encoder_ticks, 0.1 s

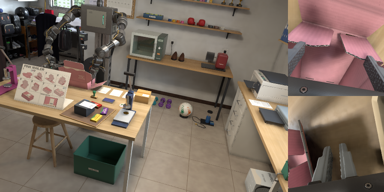R joints 35 37 -71 64 -23 7 105, 546 -233 29, 39 59 -71, -5 -76 -65, 14. L joints 67 18 -105 63 -49 1 43, 561 142 87, 2 -26 -96, 100 -1 2, 100. Torso joints 908. Base. Camera 2468 927 914, -90 -12 -42, -19 97 13
2441,2467,1243,2778,1785,2125,3248,14,2810,2258,850,2765,1495,2054,2541,100,908,0,0,2048

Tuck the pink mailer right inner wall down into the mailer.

2447,2467,1245,2791,1774,2111,3258,25,2800,2254,846,2755,1505,2050,2534,101,908,0,0,2048
